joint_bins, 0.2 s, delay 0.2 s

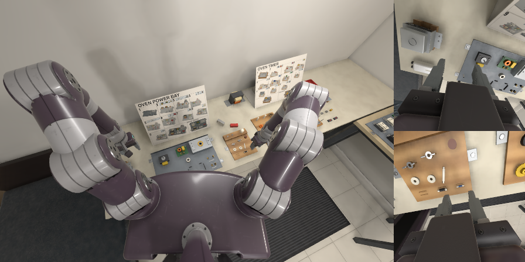R joints 30 51 27 95 4 6 -53, 383 -364 77, 0 0 -100, 32 -95 0, 38. L joints 32 18 32 121 4 8 -7, 310 330 208, 1 0 -100, 47 -88 0, 59. Torso joints 905. Base. Camera 32 -2 905, 48 0 -87, -1 -100 0

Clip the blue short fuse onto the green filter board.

129 127 129 128 138 127 115 102 128 128 128 128 128 128 128 159 128 128 128 128
